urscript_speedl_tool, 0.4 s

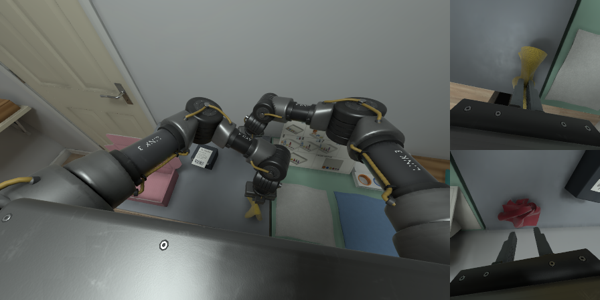R 111 608 489, -4 91 41, -100 0 -9, 36. L 133 652 188, 1 100 0, 99 -1 -15, 8. Base. Head 8 56. Camera 783, 0 83 56, 100 0 0

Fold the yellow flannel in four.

speedl(in_tool([0.000, 0.000, 0.000, 0.00, 0.00, 0.00]), a=5) # right
rq_move(172) # right
speedl(in_tool([-0.001, -0.135, 0.115, -0.13, 0.00, -0.02]), a=5) # left
rq_move(245) # left
set_base([0.000, 0.000, 0.000])
set_head([0.00, 0.00])
